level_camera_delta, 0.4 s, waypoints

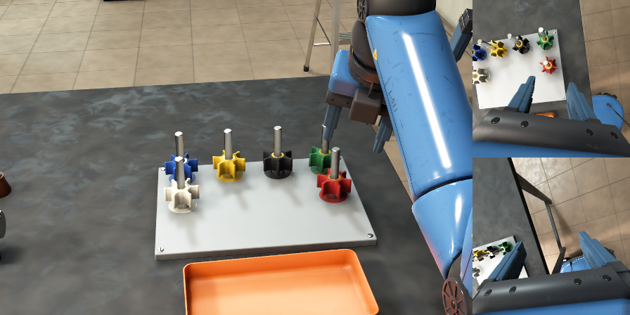R 355 399 900, -18 94 29, 98 20 -5, 94. L 145 425 760, -7 91 40, 96 17 -23, 56. Camera 571, -1 52 86, 100 3 0

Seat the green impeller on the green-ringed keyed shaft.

R500501501 L501501496501500500500
